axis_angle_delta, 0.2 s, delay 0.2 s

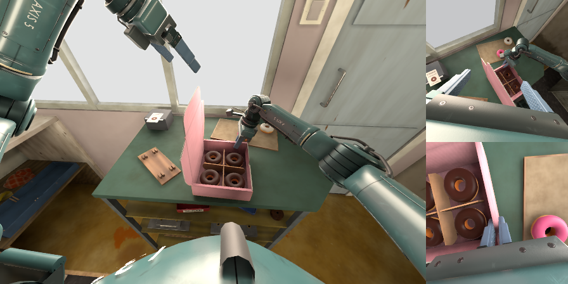R 597 -42 51, 0 28 -96, 100 1 0, 9. L 498 135 402, 49 -41 -77, -67 -74 -2, 110. Base. Head 6 41. Camera 113 10 481, 75 8 -66, 11 -99 0

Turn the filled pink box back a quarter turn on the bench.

right position: -2.8 -4.5 0.1; rotation: 0.00 0.01 -1.00 15.5; gripper: 0.6
left position: 0.0 -0.1 0.0
base: 0.0 0.0 0.0
head: -0.1 0.0
